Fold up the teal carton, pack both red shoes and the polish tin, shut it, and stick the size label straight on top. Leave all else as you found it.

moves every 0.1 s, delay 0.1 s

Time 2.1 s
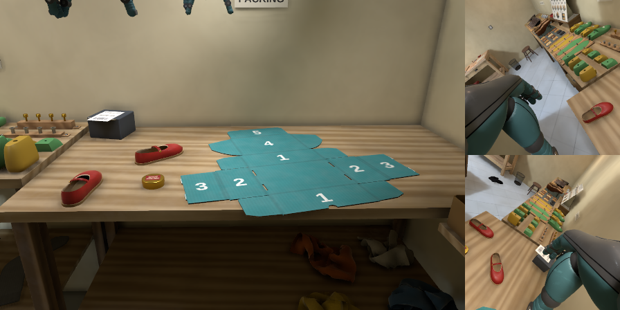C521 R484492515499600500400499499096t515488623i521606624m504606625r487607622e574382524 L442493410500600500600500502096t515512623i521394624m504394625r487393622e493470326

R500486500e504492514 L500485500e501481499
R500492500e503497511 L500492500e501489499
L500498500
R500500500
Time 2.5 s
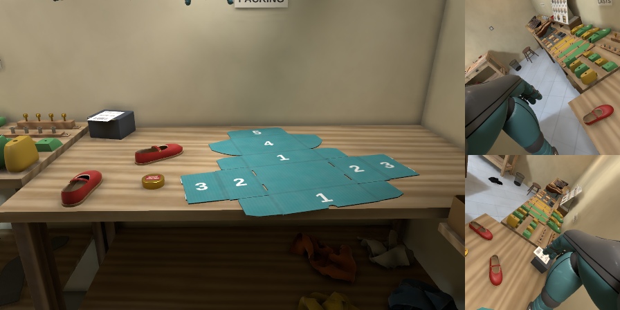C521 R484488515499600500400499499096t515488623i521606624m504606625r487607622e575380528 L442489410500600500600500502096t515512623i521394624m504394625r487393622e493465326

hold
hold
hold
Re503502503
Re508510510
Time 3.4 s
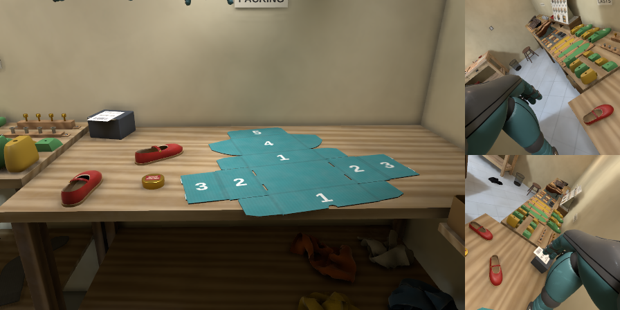C521 R484488515499600500400499499096t515488623i521606624m504606625r487607622e581389535 L442489410500600500600500502096t515512623i521394624m504394625r487393622e493465326

Re513526516
R498503497500498499500t500509501i500491501m500491500r500491500e505524515 L503503498501504499500t500491501i500509501m500509500r500510500
R492510489498491496500t500512501i500488501m500488500r500488500e488523516 L512511492505512497500t500489501i500512501m500512500r500512500
R486518480497484493500t500513501i500488500m500488500r500488500 L521518486508521496500t500487501i500512501m500512500r500512500
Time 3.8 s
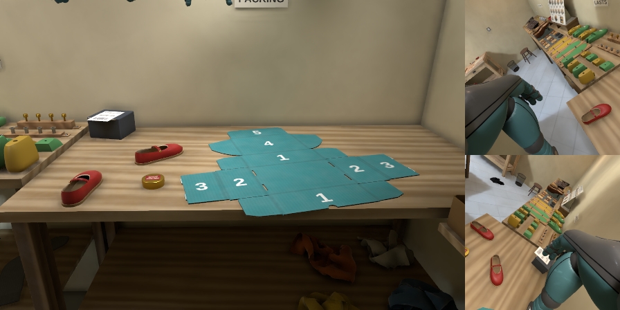C521 R483490513502600499400502494087t515496624i521597626m504599625r488599622e582399541 L444491409502600503600498494087t515504624i521403626m504402625r488402622e495467322

R481525472496478490500t500505500i500496500m500495500r500495500 L527522483511527495500t500495500i500504500m500505500r500505500
R479527469495476489500t500502500i500499500m500499500r500496500 L528522483511528494500m500501500r500504500
R480526470495477490500t500511501i500494501m500497500 L524521484510525495500t500489500i500506500m500503500
R482524473496479492500t500503500i500499500m500499500 L521519486509522495500t500496500i500501500m500501500
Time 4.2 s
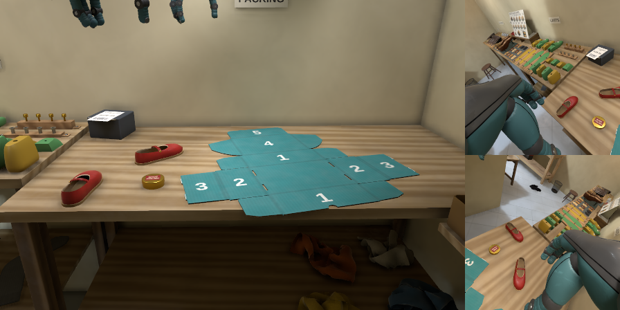C521 R475500501518598495409514462073t515504625i521591626m504593625r488592622e565422552 L455500402512598514590495456074t515497624i521409626m504407625r488408622e508473303

R485525473496478493500t500510500i500495500m500497500 L523521486510523495500t500486500i500507500m500505500
R488529470494476495500t500496499i500502499m500499500 L528525483510526496500t500504500i500498500m500501500
R493533466493474497500 L534529481510527499500
R500534465492472501500t500494500 L540533480510527502500
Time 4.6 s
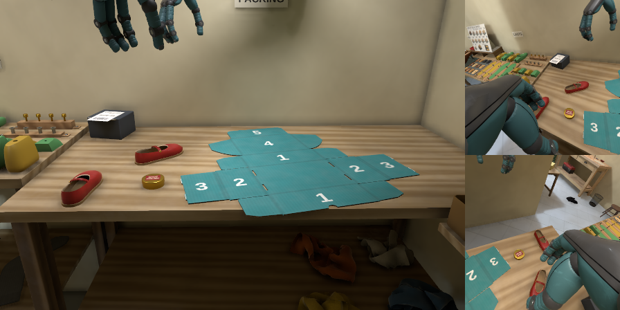C521 R470512489527596495429516432069t515506624i521590625m504591625r488591622e552456551 L467510395523595520568499426069t515494625i521410626m504410625r488409622e521476292

R507534466490472506500i500501500 L544537480509525506500
R515535469488474509500 L547538481507521510500
R520535471488475511500e509528491 L548538482505518513500t500501500
R523534473487476513500e513528490 L548538482505515515500
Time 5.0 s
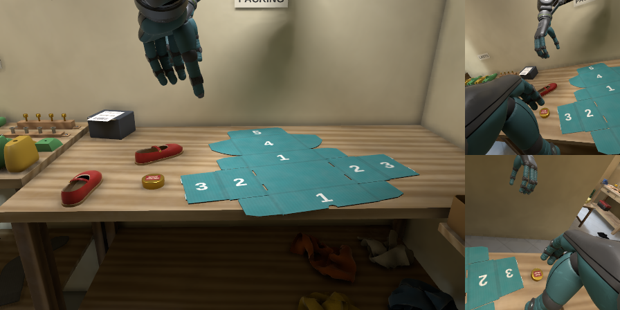C521 R474527475519598489460497408073t515503625i521591625m504591625r488591622e551471546 L486526387518596523540515409072t515496625i521409626m504409625r488409622e538475281

R525534474487476513500 L548538481505513515500
R525535477487476513500 L547537482505513515500
R523533480488478512500 L542534483504512514500
R519528483490481511500 L534528486503510512500
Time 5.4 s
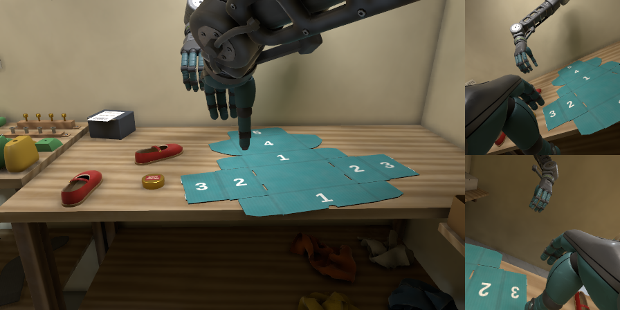C521 R484541465506597475495475403073t515503625i521591625m504591625r488591622e556482541 L505542379502596529518528406073t515497625i521409626m504409625r488409622e553470274

R513520489493486508500 L523519490502507509500
R506510495496493504500 L510509495
hold
hold
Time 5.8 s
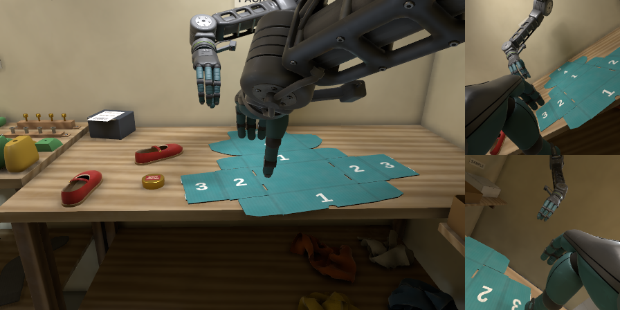C521 R487547461503595469510469406073t515503625i521591625m504591625r488591622e557486538 L511547377497595531510531405073t515497625i521409626m504409625r488409622e557468273

hold
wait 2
B501500497
B501500491
B503500484
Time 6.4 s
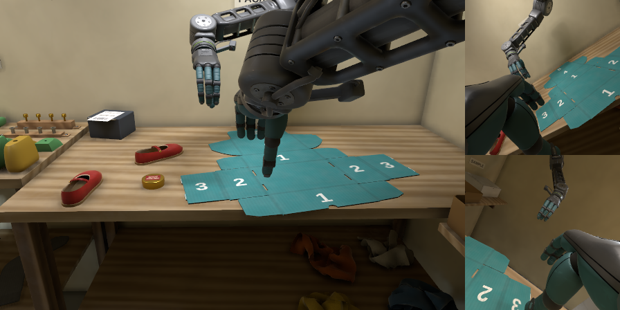C521 R488547462503595469509469405073t515503625i521591625m504591625r488591622e558486538 L511547377497595531509531405073t515497625i521409626m504409625r488409622e555469273

B504500477
B505500470
L500500500 B506500464
B508501457
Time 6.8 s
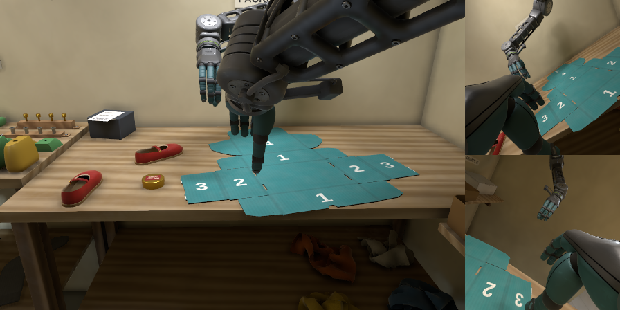C521 R490547468500595469502469405073t515503625i521591625m504591625r488591622e567486540 L506547382499595531502531405073t515497625i521409626m504409625r488409622e542469275

B510501451
B511501445
B512502440
B513503435
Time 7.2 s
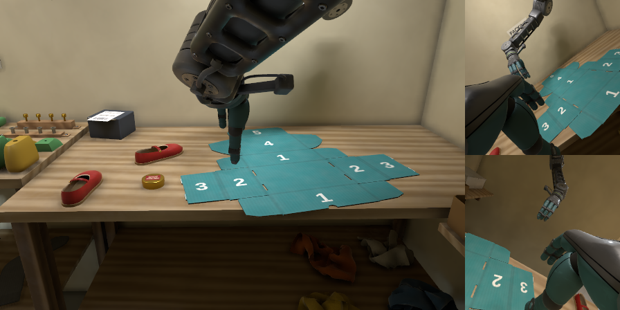C521 R495547481496595469488469406073t515503625i521591625m504591625r488591622e583486539 L499547393504595531488531406073t515497625i521409626m504409625r488409622e516469282

R500500499 B514504431
B515505427
B516506423
B517507420
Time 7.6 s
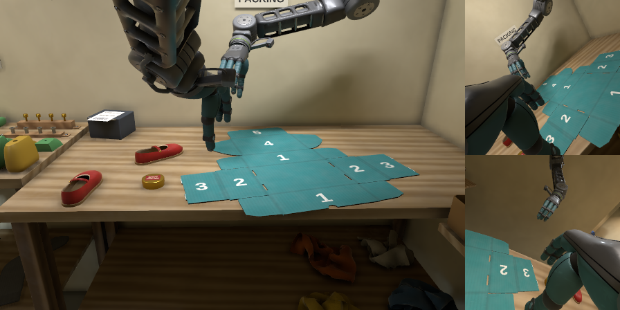C521 R505547494489595471468469410073t515503625i521591625m504591625r488591622e603486533 L490547408510595529468531410073t515497625i521409626m504409625r488409622e484469296

B517508418
B517510416
B517512414
B517513413
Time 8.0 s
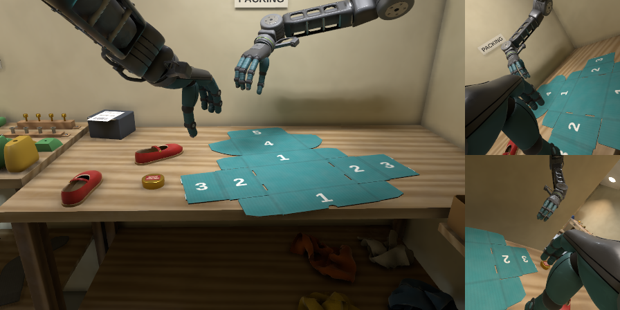C521 R519547506483595474448469421073t515503625i521591625m504591625r488591622e624486520 L484547426517595526448531421073t515497625i521409626m504409625r488409622e450469319

B516513413
B515514414
B513515414
B512516416
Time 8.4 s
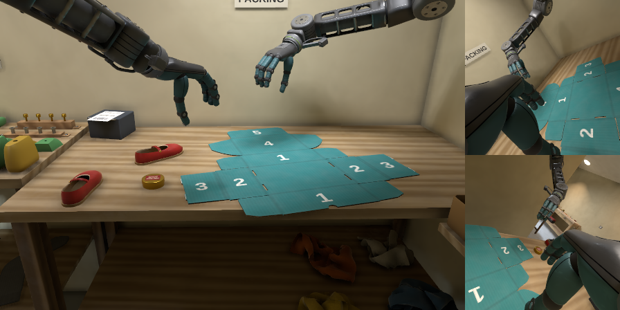C521 R536547513477595480429469437073t515503625i521591625m504591625r488591622e641486499 L481547444523595521429531437073t515497625i521409626m504409625r488409622e421469349

B511516418
B509516421
B507515424
B507514428
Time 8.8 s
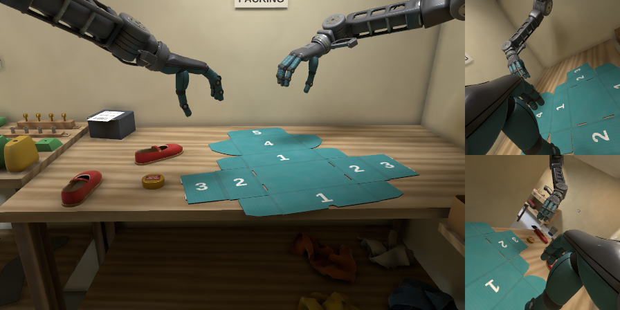C521 R552547512472595486416469455073t515503625i521591625m504591625r488591622e651486474 L483547458527595514416531455073t515497625i521409626m504409625r488409622e403469380

B506513432
L500500501 B504513436
B502512441
B502510447
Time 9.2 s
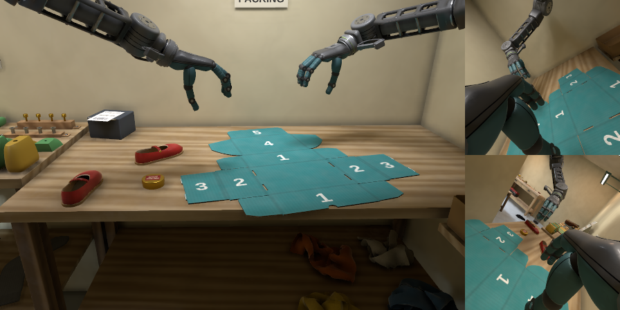C521 R566547507470595492409469473073t515503625i521591625m504591625r488591622e655486451 L488547468530595509409531473073t515497625i521409626m504409625r488409622e394469406

B502508453
B501507459
B500507465
B500505472
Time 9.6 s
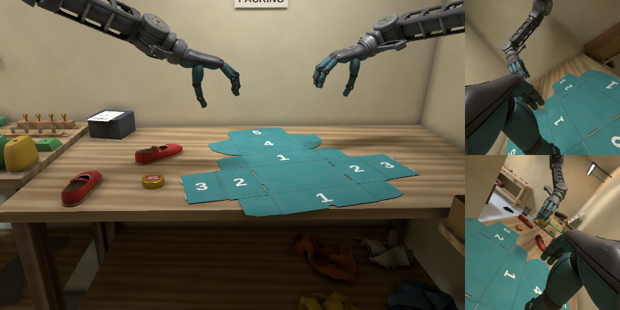C521 R576547502469595496406469485073t515503625i521591625m504591625r488591622e656486435 L493547474530595505406531485073t515497625i521409626m504409625r488409622e391469424

B501504478
B500502485
B500501493
hold
